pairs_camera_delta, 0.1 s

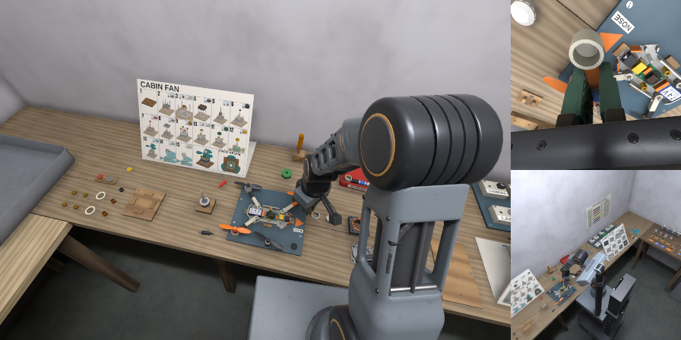R 156 111 744, -1 62 79, -80 46 -37, 11. Base. Head 8 52. Camera 748, 0 -62 -79

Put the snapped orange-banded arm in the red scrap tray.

position x=+41 y=-35 z=+27 rotation rx=+0.0 ry=-3.3 rz=-5.1 grip=-11
